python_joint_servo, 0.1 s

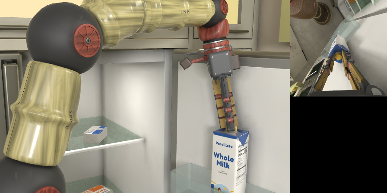R joints 21 12 -2 76 -10 87 55, 548 -246 1613, 4 -21 -98, 97 25 -1, 26. Torso joints 452. Camera -253 -330 1817, 92 36 -18, 36 -93 0
arm.servo_j([0.360, 0.205, -0.035, 1.331, -0.178, 1.522, 0.953])
arm.gripper.move(0.026)
torso.move(0.452)

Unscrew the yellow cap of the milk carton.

arm.servo_j([0.385, 0.177, -0.029, 1.357, -0.130, 1.465, 0.619])
arm.gripper.move(0.000)
